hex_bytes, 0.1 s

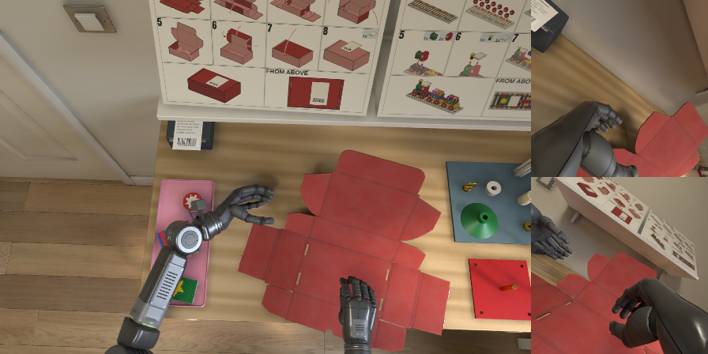R 186 1100 101, -4 71 70, 12 -70 71, 11, tips 15 36 124, 22 62 126, 3 62 125, -13 60 121, -29 63 110. L 2 1046 292, 99 16 -7, -1 -38 -92, 69, tips 15 -5 124, 21 -89 125, 4 -89 125, -12 -90 122, -27 -89 109. Base. Camera 1163, -1 94 33, 100 1 0

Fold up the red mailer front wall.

7F975173D7F8835823A9F80080080080080080080080D7FC80080080080D8147FE7F082E7F87BF7B88C9463800800800800800800800800800800800800800800800800800800
